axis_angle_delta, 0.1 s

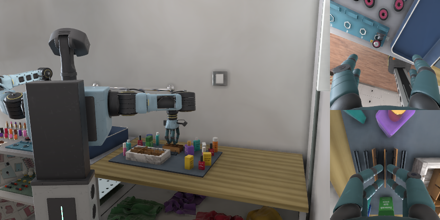R 473 -430 69, 0 0 -100, -91 42 0, 7, tips 19 -11 130, 19 12 131, -19 12 131, -19 -12 131. L 508 285 254, 0 0 -100, 0 -100 0, 112, tips 19 66 131, 19 -66 131, -19 -66 131, -19 66 131. Base. Camera -1180 -402 599, 98 1 -20, 0 -100 -2

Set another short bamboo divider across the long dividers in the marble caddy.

right position: 0.0 0.0 -1.0; index: 0.0 0.0 0.0; middle: 0.0 0.0 0.0; ring: 0.0 0.0 0.0
left position: 0.0 0.0 0.0
base: 0.0 0.0 0.0
